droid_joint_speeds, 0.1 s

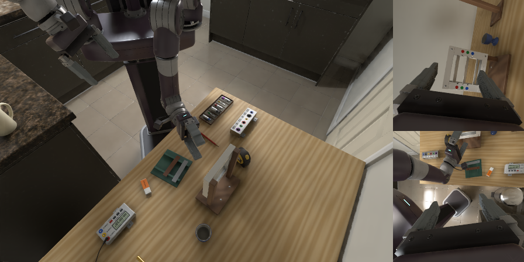R joints 1 1 3 135 38 43 100, 334 -102 1195, 10 41 -91, 78 -59 -19, 94. L joints -24 39 84 50 38 -79 88, 536 125 986, 97 24 -9, -7 -6 -100, 94. Torso joints 838. Camera 844 49 1541, -56 13 -82, 23 97 0

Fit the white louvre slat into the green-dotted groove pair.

[0.01, -0.01, 0.00, 0.01, 0.00, 0.00, -0.01, 0.00, -0.03, -0.20, 0.03, 0.15, 0.04, 0.13, 0.04, 0.00, 0.000]
